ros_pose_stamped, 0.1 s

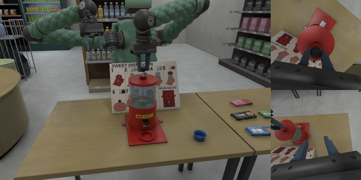R 664 -430 393, 57 1 -82, 2 -100 0, 50. L 791 -229 310, 0 1 -100, 12 -99 0, 31. Camera 1517 -506 556, -86 28 -42, 31 95 -1
right_pose: {position: {x: 0.6640, y: -0.4299, z: 0.3926}, orientation: {x: -0.954, y: -0.010, z: -0.299, w: 0.002}}
right_gripper: {position: 0.0501}
left_pose: {position: {x: 0.7908, y: -0.2289, z: 0.3099}, orientation: {x: -0.998, y: -0.061, z: -0.001, w: 0.002}}
left_gripper: {position: 0.0309}

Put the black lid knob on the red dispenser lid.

right_pose: {position: {x: 0.6642, y: -0.4299, z: 0.3924}, orientation: {x: -0.954, y: -0.010, z: -0.299, w: 0.002}}
left_pose: {position: {x: 0.7914, y: -0.2295, z: 0.3072}, orientation: {x: -0.998, y: -0.061, z: -0.001, w: 0.003}}
left_gripper: {position: 0.0220}
